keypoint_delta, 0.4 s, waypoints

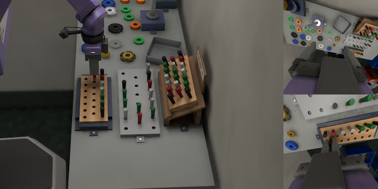R -123 998 1152, 0 100 -1, 6 -1 -100, 12. L 58 744 1407, 0 100 0, 12 0 -99, 94. Base. Camera 1082, 2 69 72, 100 -3 0

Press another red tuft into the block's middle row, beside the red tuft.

R499522500501500487500500511 B500500500
